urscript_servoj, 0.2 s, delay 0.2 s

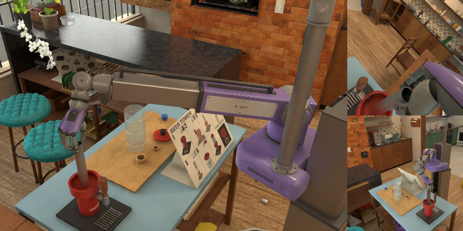R joints -47 98 284 35 -85 -69, 501 649 337, 0 0 -100, -46 89 0, 26, tips 15 25 122, 21 66 123, 4 67 123, -13 61 119, -28 63 108. Torso joints 712. Base. Camera -422 1083 1096, 60 -59 -54, -70 -72 1
servoj([-0.8221, 1.7116, 0.284, 0.6071, -1.4818, -1.2054])
rq_move(183)
set_thumb([0.015, 0.025, 0.122])
set_index([0.021, 0.066, 0.123])
set_middle([0.004, 0.067, 0.123])
set_ring([-0.013, 0.061, 0.119])
set_little([-0.028, 0.063, 0.108])
set_torso([0.712])
set_base([0.000, 0.000, 0.0000])

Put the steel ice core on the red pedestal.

servoj([-0.8226, 1.7088, 0.283, 0.6069, -1.4788, -1.2067])
rq_move(223)
set_thumb([0.017, 0.046, 0.116])
set_index([0.020, 0.052, 0.119])
set_middle([0.005, 0.059, 0.120])
set_base([0.000, 0.000, 0.0001])
